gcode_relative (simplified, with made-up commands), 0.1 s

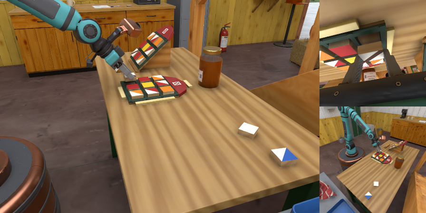R 633 282 55, 58 23 -78, -37 93 0, 43. Camera 815 -597 404, -6 87 -49, 100 7 0

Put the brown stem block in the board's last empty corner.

G91 G1 X0.5 Y-0.4 Z-5.4 A0.0 B0.0 C0.0 S33.1
